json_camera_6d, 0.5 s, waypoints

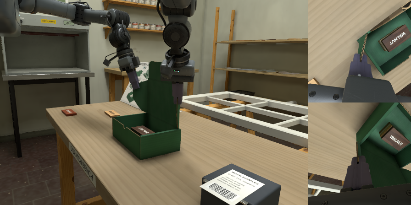R 75 -11 724, 6 84 53, -97 -6 22, 2. L -76 -69 969, 31 94 12, -26 21 -94, 2. Camera 339, 2 -98 -22
{"right": {"position": [0.075, -0.011, 0.724], "rotation": [-0.218, 0.535, -0.817, -0.974, -0.065, 0.217], "gripper": 0.002}, "left": {"position": [-0.076, -0.069, 0.969], "rotation": [0.912, -0.266, -0.313, -0.263, 0.206, -0.943], "gripper": 0.002}}

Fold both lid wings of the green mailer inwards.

{"right": {"position": [0.051, -0.015, 0.738], "rotation": [-0.671, 0.468, -0.574, -0.707, -0.172, 0.686], "gripper": 0.034}, "left": {"position": [-0.075, -0.063, 0.942], "rotation": [0.904, -0.378, 0.198, 0.293, 0.214, -0.932], "gripper": 0.000}}
